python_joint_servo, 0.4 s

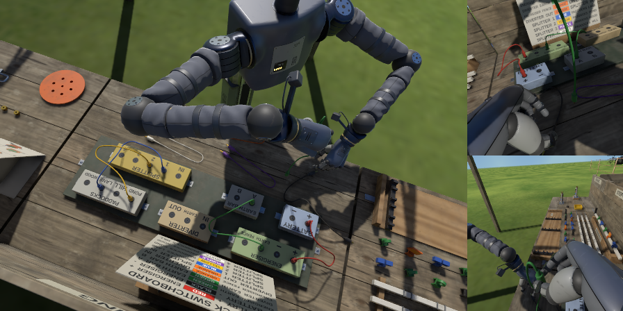R joints 112 68 -83 113 131 -61 26, 424 -147 473, -31 56 -77, 84 54 6, 3, tips 18 34 124, 16 59 126, 7 46 62, -10 43 56, -22 42 50. L joints 70 42 -92 112 73 -39 30, 432 11 115, -28 -26 -92, -67 74 0, 16, tips 15 -24 124, 16 -68 126, 6 -43 74, -10 -40 66, -21 -39 60. Torso joints 793. Base. Camera 613 -564 1081, -33 28 -90, 50 86 9
right.servo_j([1.954, 1.190, -1.455, 1.965, 2.281, -1.060, 0.462])
right.gripper.move(0.003)
right.move_thumb(0.018, 0.034, 0.124)
right.move_index(0.016, 0.059, 0.126)
right.move_middle(0.007, 0.046, 0.062)
right.move_ring(-0.010, 0.043, 0.056)
right.move_little(-0.022, 0.042, 0.050)
left.servo_j([1.214, 0.736, -1.601, 1.955, 1.276, -0.685, 0.522])
left.gripper.move(0.016)
left.move_thumb(0.015, -0.024, 0.124)
left.move_index(0.016, -0.068, 0.126)
left.move_middle(0.006, -0.043, 0.074)
left.move_ring(-0.010, -0.040, 0.066)
left.move_little(-0.021, -0.039, 0.060)
torso.move(0.793)
base.move(0.000, 0.000, 0.000)

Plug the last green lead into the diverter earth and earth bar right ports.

right.servo_j([1.867, 1.217, -1.492, 2.114, 2.291, -0.976, 0.420])
right.gripper.move(0.000)
right.move_thumb(0.017, 0.046, 0.120)
right.move_index(0.018, 0.047, 0.122)
right.move_ring(-0.010, 0.042, 0.056)
right.move_little(-0.021, 0.041, 0.051)
left.servo_j([1.112, 0.741, -1.510, 1.791, 1.795, -0.662, 0.104])
left.gripper.move(0.017)
left.move_thumb(0.015, -0.025, 0.124)
left.move_index(0.016, -0.069, 0.126)
left.move_middle(0.006, -0.044, 0.074)
left.move_little(-0.022, -0.039, 0.060)
